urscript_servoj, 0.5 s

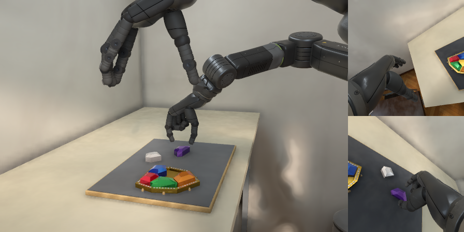R joints 129 60 -122 101 67 -60 67, 593 -358 57, 0 0 -100, 95 -31 0, 29, tips 15 16 124, 15 78 126, 6 44 74, -10 40 66, -21 39 60. L joints 122 23 -74 85 73 -97 59, 585 68 277, 0 0 -100, -100 0 0, 96, tips 15 12 123, 21 -106 124, 4 -106 125, -13 -107 122, -28 -104 102. Torso joints 150. Camera 493 525 321, 13 -97 -22, -99 -13 -1
servoj([2.2584, 1.0528, -2.1359, 1.7679, 1.1691, -1.0536, 1.1677]) # right
rq_move(177) # right
set_thumb([0.015, 0.016, 0.124]) # right
set_index([0.015, 0.078, 0.126]) # right
set_middle([0.006, 0.044, 0.074]) # right
set_ring([-0.010, 0.040, 0.066]) # right
set_little([-0.021, 0.039, 0.060]) # right
servoj([2.1285, 0.3982, -1.2907, 1.4868, 1.2765, -1.7006, 1.0308]) # left
rq_move(0) # left
set_thumb([0.015, 0.012, 0.123]) # left
set_index([0.021, -0.106, 0.124]) # left
set_middle([0.004, -0.106, 0.125]) # left
set_ring([-0.013, -0.107, 0.122]) # left
set_little([-0.028, -0.104, 0.102]) # left
set_torso([0.150])

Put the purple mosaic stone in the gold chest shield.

servoj([2.2063, 1.0508, -2.1414, 1.7672, 1.1196, -1.0182, 1.2053]) # right
rq_move(183) # right
set_thumb([0.015, 0.018, 0.124]) # right
set_index([0.015, 0.075, 0.125]) # right
set_middle([0.006, 0.044, 0.075]) # right
set_little([-0.021, 0.038, 0.060]) # right
